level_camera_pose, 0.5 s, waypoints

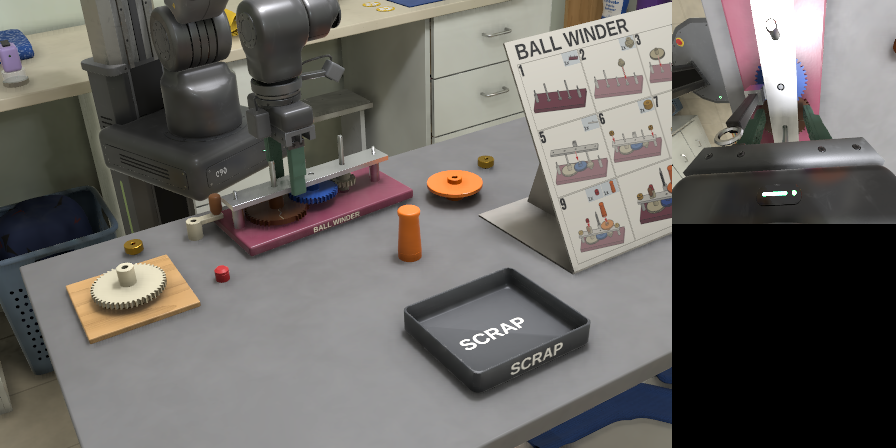R -104 473 1001, 0 100 0, 53 0 -85, 54. Camera 543, -3 48 87, 100 7 0
R474618500500600500553500415054

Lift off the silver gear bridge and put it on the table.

R474616500500600499554500416029
